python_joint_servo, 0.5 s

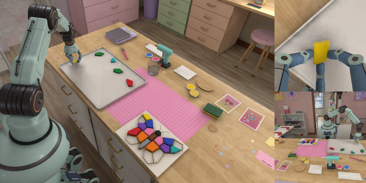R joints -49 53 73 -8 48 123, 378 472 41, 0 0 -100, 37 -93 0, 25, tips 0 -22 146, 18 13 146, -14 9 144. Torso joints 270. Base. Camera -37 -645 891, 47 52 -71, 75 -66 2
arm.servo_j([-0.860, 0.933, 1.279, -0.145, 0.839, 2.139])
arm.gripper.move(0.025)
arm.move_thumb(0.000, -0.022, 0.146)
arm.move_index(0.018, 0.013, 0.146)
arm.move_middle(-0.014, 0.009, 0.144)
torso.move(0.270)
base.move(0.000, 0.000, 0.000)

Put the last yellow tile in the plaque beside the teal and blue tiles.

arm.servo_j([-0.694, 0.739, 1.627, -0.081, 0.664, 1.830])
arm.gripper.move(0.010)
arm.move_thumb(0.000, -0.015, 0.143)
arm.move_index(0.013, 0.003, 0.141)
arm.move_middle(-0.013, 0.007, 0.144)
